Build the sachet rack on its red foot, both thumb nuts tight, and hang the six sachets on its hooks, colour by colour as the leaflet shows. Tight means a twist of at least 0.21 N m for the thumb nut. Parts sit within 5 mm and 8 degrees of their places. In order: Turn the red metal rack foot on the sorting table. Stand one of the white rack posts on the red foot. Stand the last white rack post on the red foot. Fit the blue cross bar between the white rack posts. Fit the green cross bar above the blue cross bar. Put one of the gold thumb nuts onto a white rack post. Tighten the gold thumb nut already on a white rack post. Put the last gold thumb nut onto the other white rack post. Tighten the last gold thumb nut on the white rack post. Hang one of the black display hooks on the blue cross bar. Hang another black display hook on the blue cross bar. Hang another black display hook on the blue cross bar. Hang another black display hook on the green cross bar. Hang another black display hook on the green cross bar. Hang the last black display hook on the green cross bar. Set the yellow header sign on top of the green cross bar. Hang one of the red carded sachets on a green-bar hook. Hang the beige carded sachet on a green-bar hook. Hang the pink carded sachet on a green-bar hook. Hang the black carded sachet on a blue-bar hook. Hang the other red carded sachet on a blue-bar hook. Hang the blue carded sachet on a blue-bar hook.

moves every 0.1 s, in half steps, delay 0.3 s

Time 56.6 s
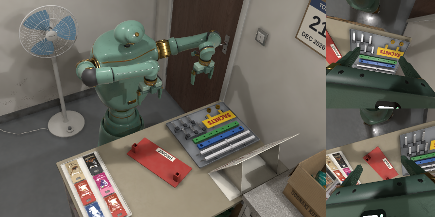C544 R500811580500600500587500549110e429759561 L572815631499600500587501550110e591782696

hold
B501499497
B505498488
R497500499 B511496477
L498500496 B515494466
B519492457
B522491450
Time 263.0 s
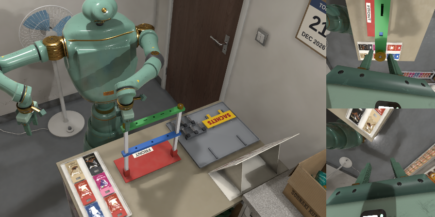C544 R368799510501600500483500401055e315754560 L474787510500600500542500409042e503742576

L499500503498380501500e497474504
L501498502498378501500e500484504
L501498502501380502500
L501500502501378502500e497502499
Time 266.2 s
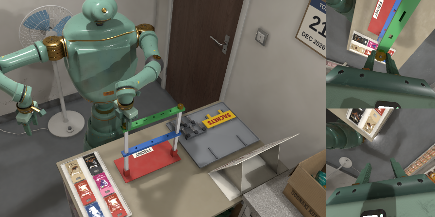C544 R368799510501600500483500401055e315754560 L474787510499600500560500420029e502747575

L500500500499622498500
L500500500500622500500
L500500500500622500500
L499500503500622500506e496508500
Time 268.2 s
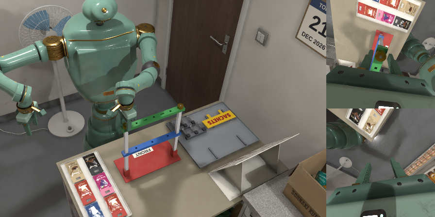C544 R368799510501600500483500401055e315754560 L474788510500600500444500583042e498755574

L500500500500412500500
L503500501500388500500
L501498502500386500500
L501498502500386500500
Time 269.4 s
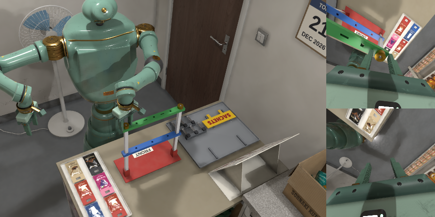C544 R368799510501600500483500401055e315754560 L474788510500600500439500421042e502748575

L501498502500384500500
L501498502500384500500
L501498502498384501500
L501500502498386501500
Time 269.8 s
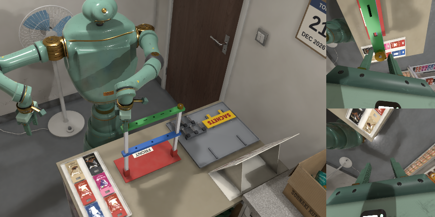C544 R368798510501600500483500401055e315754560 L474788510500600500518500402042e502743576

L501498502500386500500e495478504
L500498500501384502500
L500498500499394503494
L501500502500432500500
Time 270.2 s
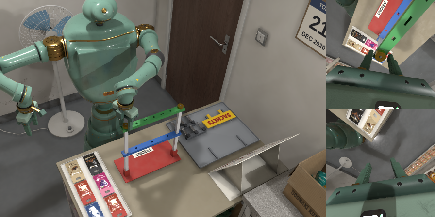C544 R368799510501600500483500401055e315754560 L474788510500600499585499448042e503740576

L501498502500474500494
hold
L501500502500500500494
hold
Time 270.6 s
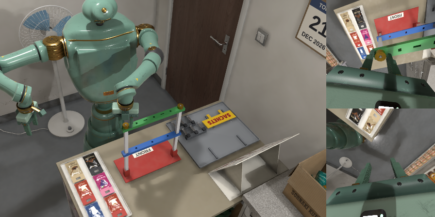C544 R368799510501600500483500401055e315754560 L474788510500600500600500507030e502736577

L501500502500510500500
L500500500500548500500
L500500500500588500500
L501500502500610500500
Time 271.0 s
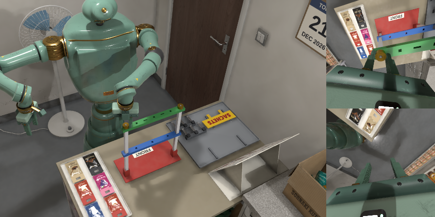C544 R368799510501600500483500401055e315754560 L474788510500600500600500507029e502736577

L501500502500616500500
L501500502499614498500
L501500502499616498500
L501500502501616497500
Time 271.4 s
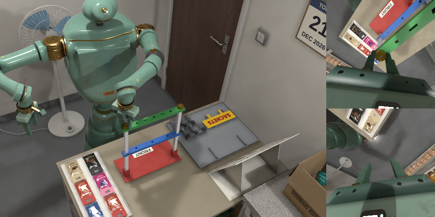C544 R368799510501600500483500401055e315754560 L474788510500600500589500455029e503739576

L501500502502614499500e495512498
L500500500500614500500
L501500502500614500500
L501500502500614500500
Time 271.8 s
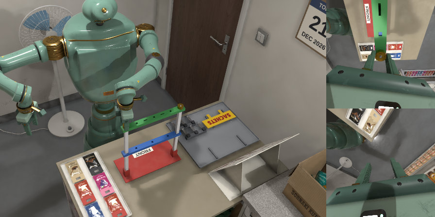C544 R368799510501600500483500401055e315754560 L474788510500600500516500401029e503744576

L501500502500614500500
L498500501500614500500
L498500501499616498500
L499500503500616500500
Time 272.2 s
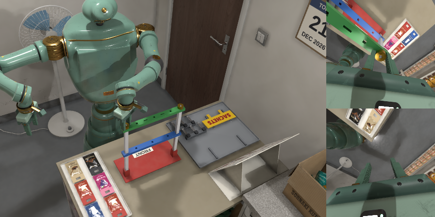C544 R368799510501600500483500401055e315754560 L474788510499600500438500422029e502747575

L500500500500614500500
L500500500500616500500
L501500502500616500504
L501500502500614500504
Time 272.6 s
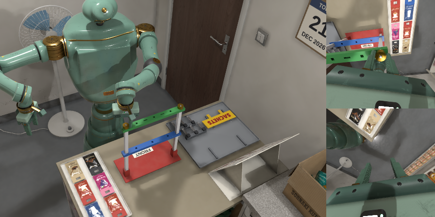C544 R368798510501600500483500401055e315754560 L474788510500600501400500494029e500751575

L501500502500608500500
L501498502500472500500
L501498502500430500504
L501498502500462500504
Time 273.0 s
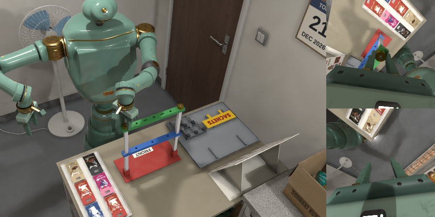C544 R367799510501600500483500401055e315754560 L474788510500600501427499568029e498754574

hold
hold
L501500502500504500490
L501500502500508500500
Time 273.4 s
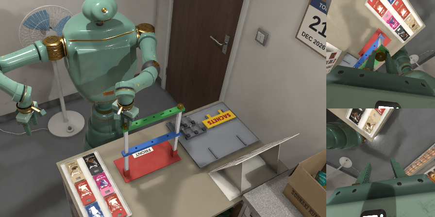C544 R368799509501600500483500401055e315754560 L474788510500600501415500552028e499754574

L500500500500506500500
hold
L500500500500502500500
hold
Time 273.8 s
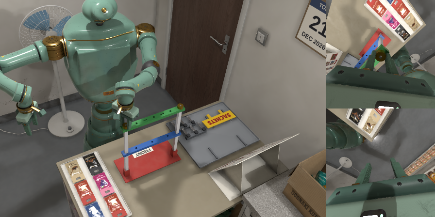C544 R368798510501600500483500401055e315754560 L474788510500600501416500555027e499754574

hold
L501500502500508500500
L501500502500512500500
L501500502500510500500
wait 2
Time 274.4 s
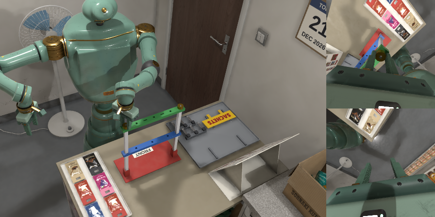C544 R368799510501600500483500401055e315754560 L474788510500600501417500556027e498754574

hold
hold
L500500500500504500517
hold
hold
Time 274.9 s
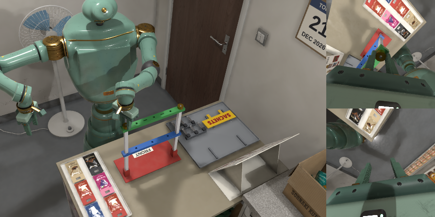C544 R368799510501600500483500401055e315754560 L474788510500600501419500559027e498754574

L501498502
L501490502500500500500
L501478502500496500500e503474501
L498462505
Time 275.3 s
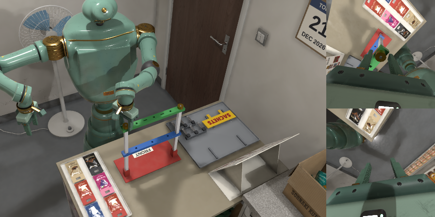C544 R368799510501600500483500401055e315754560 L474788510500600501420500560044e498754574

L497446508500496500500
L483446528498492501492e523462506
L462466563499484503500e560476513
L459492594498474501500e582486518
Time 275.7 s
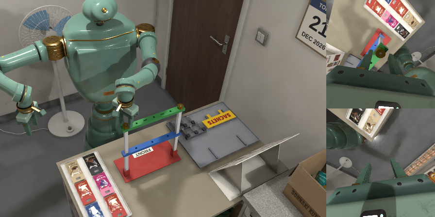C544 R368799510501600500483500401055e315754560 L474782511500600501419500559044e498750574

L469510609497464499500
L495524607495452498500
L530540597491442495500
L560550582488436490500
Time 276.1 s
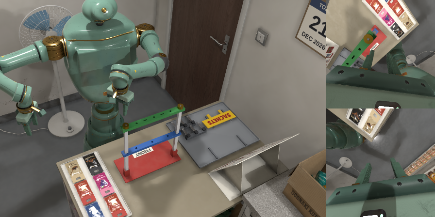C544 R368799510501600500483500401055e315754560 L467777524500600498411501546036e508745577

L578552569488434488500
L589554559485432487500
L593554553484434486500
L596554551483434484500e560498551
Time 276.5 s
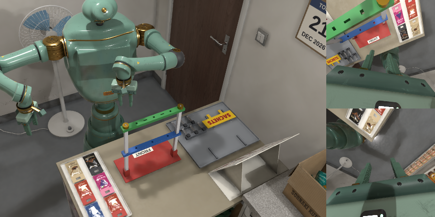C544 R368799510501600500483500401055e315754560 L474785543508599491401508506036e527743585

L599554552483434484500e553500550
L599558552482436486500e552506552
L599558552482442486500e551516553
L600560554481450485500e551534558
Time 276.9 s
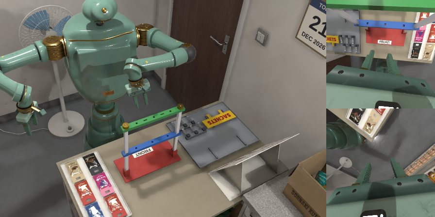C544 R368799510501600500483500401055e315754560 L493797555524596486411516458036e541742595

L597562553480460486500
L595564549478470486500
L595568549478480486500
L594568547478492486500
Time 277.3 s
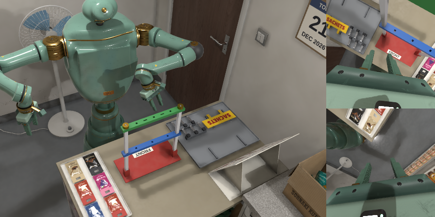C544 R368798510501600500483500401055e315754560 L513809566538591486435516425036e552746607

L592570546478504486500
L591570544480512486500
L591570544480520486500
L588570544478526486500
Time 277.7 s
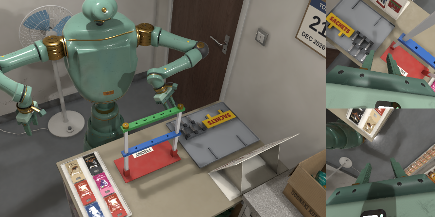C544 R368799510501600500483500401055e315754560 L533823576548584477446508416036e562757625

L587572542477528485500
L587572542477528485500
L586570543477530485500
L584568544479530484500
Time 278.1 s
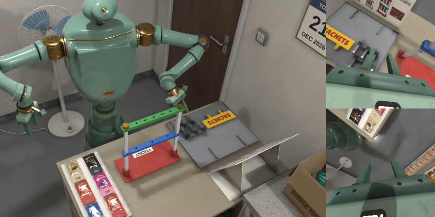C544 R368798510501600500483500401055e315754560 L551838585552575458435502424036e566765652

L582570544480530486500
L574568537481526489500
L560564526487520491500
L541556511490514494500
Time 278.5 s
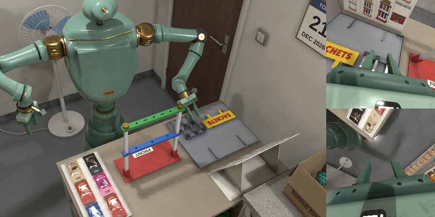C544 R368798510501600500483500401055e315754560 L569853594549560437422499438036e565765668

L524546495
L511528490499502498500
L504512494
hold
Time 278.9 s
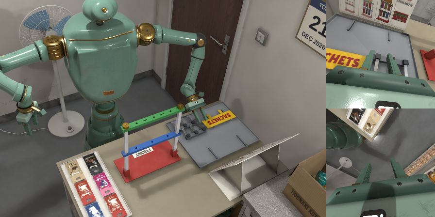C544 R368798510501600500483500401055e315754560 L581866598543552426414499449036e564770666

hold
hold
L503506496
L505516493
L505520491
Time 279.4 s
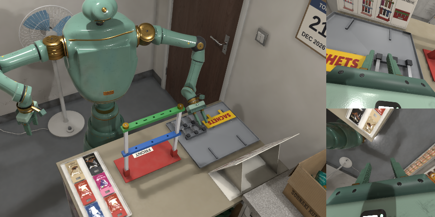C544 R368798510501600500483500401055e315754560 L581868597543551426414499449036e564773662

L505518491502500499500
L505518491
L505518491
L505516491
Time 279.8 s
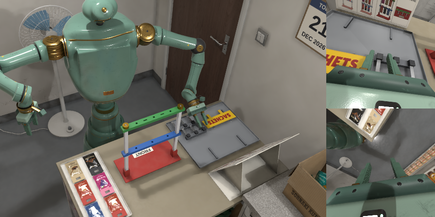C544 R368798510501600500483500401055e315754560 L582871596543551426414499449036e564775660

L503512492
L503506496
L500502500
hold
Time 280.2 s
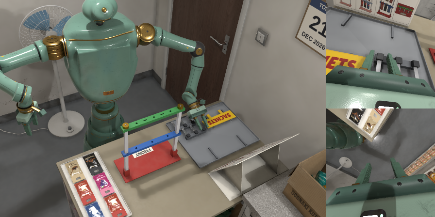C544 R368798510501600500483500401055e315754560 L584875594543552426414500449036e563778657

L500500500500500500464
hold
hold
hold
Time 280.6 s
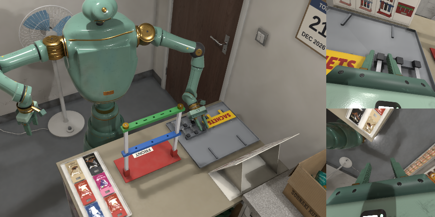C544 R368798510501600500483500401055e315754560 L584876593543552426414500449035e563779656

L500496500
L500486500
L500474500
L498462501
L501454502
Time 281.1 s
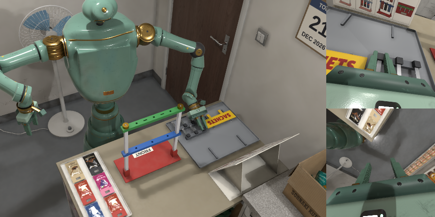C544 R368798510501600500483500401055e315754560 L584875593543552426414500449019e563779656

L501454502
L501462502
L500476500
L500490500
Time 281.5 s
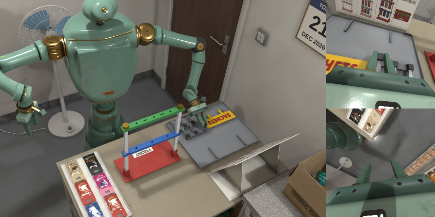C544 R368798510501600500483500401055e315754560 L584867593544552427414500449019e564774661

hold
hold
hold
hold
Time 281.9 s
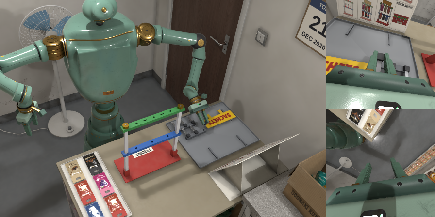C544 R368798510501600500483500401055e315754560 L584863593543552426414500449019e565770664

L488492493
L473484482
L454470469
L437460457
L423452447503500501500
L415448439
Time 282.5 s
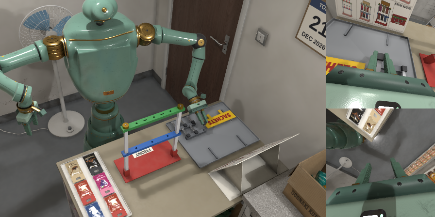C544 R368798510501600500483500401055e315754560 L581862592544552426414500449019e565770665

L409446438
L407444438500502500500e502510450
L407446438
L409448438
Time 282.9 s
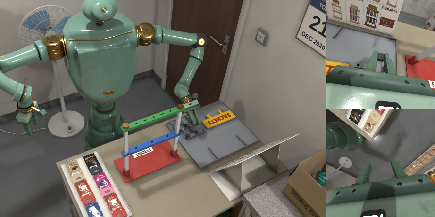C544 R368798510501600500483500401055e315754560 L566853581543553427414500449019e565769662

L408450436501500502500
L407454437
L405456438e476524401
L404458436
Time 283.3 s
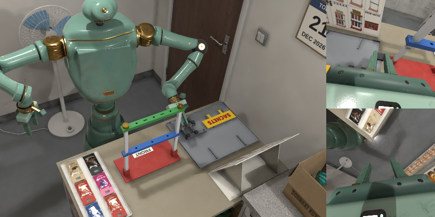C544 R368798510501600500483500401055e315754560 L547841567543553427414500450019e565772650

L403460434501500502500
L403464434
L401464435e441522398
L401466435500502500500
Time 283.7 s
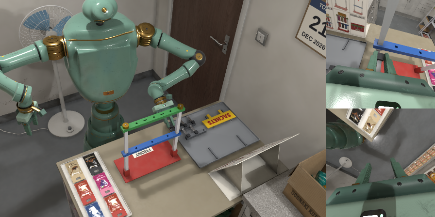C544 R368798510501600500483500401055e315754560 L527832554542554427414500450019e561777630

L403468434
L403468434501502502500
L407472438
L415476441
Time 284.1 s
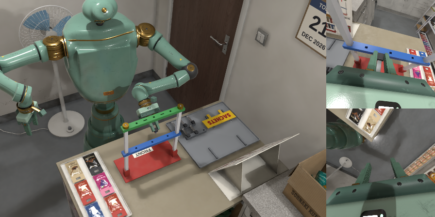C544 R368799510501600500483500401055e315754560 L507825539542555428413500450019e548783609

L447494446500500500500
L477510449
L502522459
L513524471
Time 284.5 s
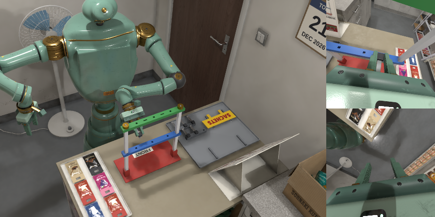C544 R368798510501600500483500401055e315754560 L488820525541556428413500450019e531785593

L513516485
hold
hold
hold
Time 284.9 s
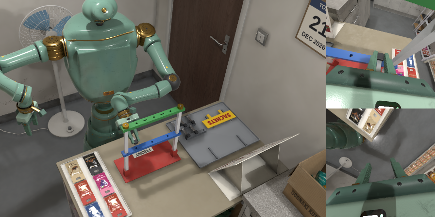C544 R368799510501600500483500401055e315754560 L486823516542556428413500450019e526784589

L501502502
L502504504
L500506504497500499500
L500508504496500497500
L499510503496500497500
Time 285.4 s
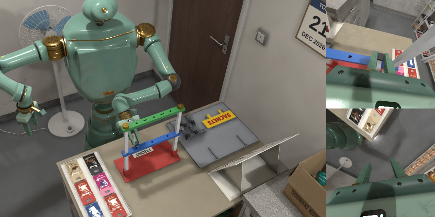C544 R368798510501600500483500401055e315754560 L487824516541556428413500450019e526784589

L499510503
L501508502
L501508502499500498500
L501510502
